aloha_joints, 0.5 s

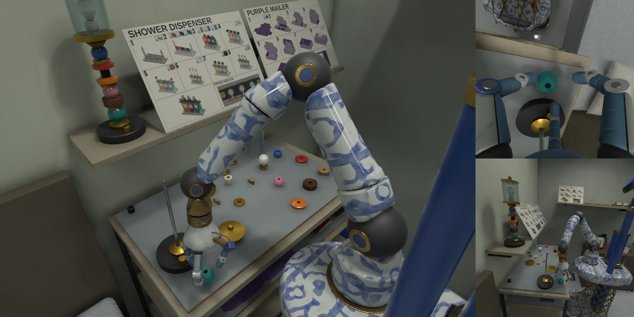R joints 7 32 49 120 -22 40 -18, 356 244 78, -11 12 -99, 31 95 9, 62, tips 0 -39 141, 34 20 141, -34 19 142. Torso joints 550. Base. Camera -98 485 734, 65 -54 -54, -66 -75 -5
[0.130, 0.563, 0.857, 2.103, -0.392, 0.700, -0.309, 0.44, 0.000, -0.039, 0.141, 0.034, 0.020, 0.141, -0.034, 0.019, 0.142, 0.550, 0.000, 0.000, 0.000]

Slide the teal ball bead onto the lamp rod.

[0.085, 0.599, 0.816, 2.106, -0.424, 0.659, -0.280, 0.45, 0.000, -0.040, 0.141, 0.034, 0.019, 0.141, -0.034, 0.020, 0.142, 0.550, 0.000, 0.000, 0.000]
